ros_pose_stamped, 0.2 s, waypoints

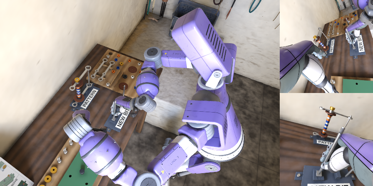R 435 96 91, 25 18 -95, 90 -40 16, 0, tips 16 40 125, 25 54 125, 6 53 125, -10 42 59. L 479 326 266, 0 0 -100, -47 88 0, 96, tips 15 12 123, 21 -106 124, 4 -106 125, -13 -107 122. Base. Camera 214 745 1156, 11 -61 -78, -93 -34 13
right_pose: {position: {x: 0.4353, y: 0.0965, z: 0.0905}, orientation: {x: -0.821, y: -0.549, z: -0.154, w: 0.007}}
right_gripper: {position: 0.0000}
right_thumb: {thumb_x: 0.0157, thumb_y: 0.0401, thumb_z: 0.1245}
right_index: {index_x: 0.0246, index_y: 0.0537, index_z: 0.1253}
right_middle: {middle_x: 0.0055, middle_y: 0.0528, middle_z: 0.1248}
right_ring: {ring_x: -0.0100, ring_y: 0.0416, ring_z: 0.0587}
left_pose: {position: {x: 0.4786, y: 0.3259, z: 0.2664}, orientation: {x: -0.243, y: 0.970, z: 0.001, w: 0.001}}
left_gripper: {position: 0.0960}
left_thumb: {thumb_x: 0.0151, thumb_y: 0.0120, thumb_z: 0.1231}
left_index: {index_x: 0.0211, index_y: -0.1057, index_z: 0.1242}
left_middle: {middle_x: 0.0040, middle_y: -0.1062, middle_z: 0.1253}
left_ring: {ring_x: -0.0125, ring_y: -0.1069, ring_z: 0.1215}
base: {forward: 0.0000, left: 0.0000, turn_left: 0.000}

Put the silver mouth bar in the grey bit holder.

right_pose: {position: {x: 0.4354, y: 0.0955, z: 0.0915}, orientation: {x: -0.821, y: -0.549, z: -0.154, w: 0.007}}
right_thumb: {thumb_x: 0.0157, thumb_y: 0.0421, thumb_z: 0.1240}
right_index: {index_x: 0.0241, index_y: 0.0527, index_z: 0.1248}
right_middle: {middle_x: 0.0055, middle_y: 0.0528, middle_z: 0.1243}
right_ring: {ring_x: -0.0100, ring_y: 0.0416, ring_z: 0.0586}
left_pose: {position: {x: 0.4784, y: 0.3258, z: 0.2667}, orientation: {x: -0.244, y: 0.970, z: 0.001, w: 0.001}}
base: {forward: 0.0000, left: 0.0001, turn_left: 0.000}
